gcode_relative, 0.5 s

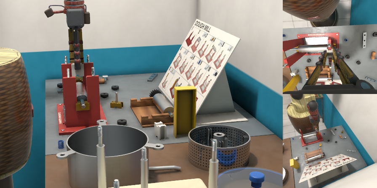R 360 62 168, 0 0 -100, 11 99 -1, 20. Camera 126 -1412 523, 28 91 -30, 95 -30 -1

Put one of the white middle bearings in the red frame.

G91 G1 X-0.1 Y-0.4 Z-32.8 A0.0 B0.0 C0.0 S11.0
